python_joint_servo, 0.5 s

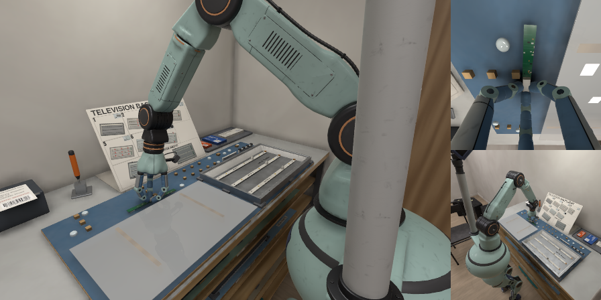R joints -12 39 101 18 31 -153, 482 156 27, 1 19 -98, -86 50 9, 8, tips 0 -13 146, 11 8 145, -8 5 144. Torso joints 287. Base. Camera -83 498 440, 58 -73 -37, -78 -62 1
arm.servo_j([-0.211, 0.686, 1.770, 0.315, 0.540, -2.671])
arm.gripper.move(0.008)
arm.move_thumb(0.000, -0.013, 0.146)
arm.move_index(0.011, 0.008, 0.145)
arm.move_middle(-0.008, 0.005, 0.144)
torso.move(0.287)
base.move(0.000, 0.000, 0.000)

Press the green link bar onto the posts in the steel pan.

arm.servo_j([-0.210, 0.650, 1.776, 0.301, 0.568, -2.655])
arm.gripper.move(0.000)
arm.move_thumb(0.000, -0.006, 0.142)
arm.move_index(0.003, 0.000, 0.140)
arm.move_middle(-0.003, 0.002, 0.141)
